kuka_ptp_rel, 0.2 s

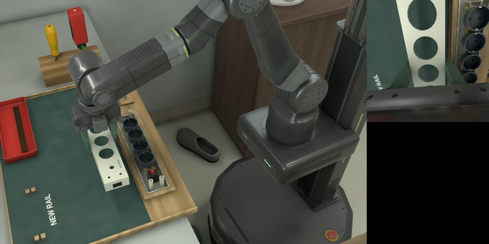R joints 0 40 66 0 73 95, 636 -62 86, 1 0 -100, -100 7 -1, 58. Torso joints 302. Camera 789 701 910, -32 -63 -71, -89 45 0

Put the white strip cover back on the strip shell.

PTP_REL {A1 -1.14, A2 -5.95, A3 9.38, A4 0.00, A5 -3.40, A6 1.14}
GRIP(48.2)
